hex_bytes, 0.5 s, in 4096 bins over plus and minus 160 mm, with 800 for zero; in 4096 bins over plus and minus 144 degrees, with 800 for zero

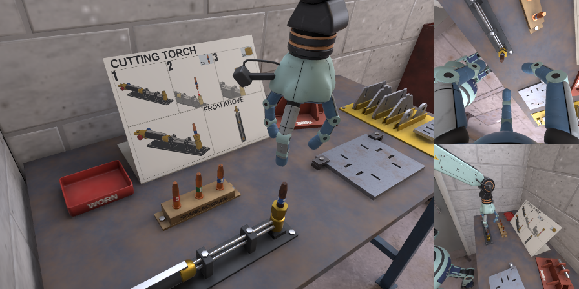R 129 278 404, 0 100 0, 45 0 89, 68, tips 0 -49 146, 34 19 147, -34 19 147. Base. Camera 497, 1 58 82, 100 -2 0

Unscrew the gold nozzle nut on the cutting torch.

7AE783A19805800984C028008D57E773D7967C08C37967C0804802800
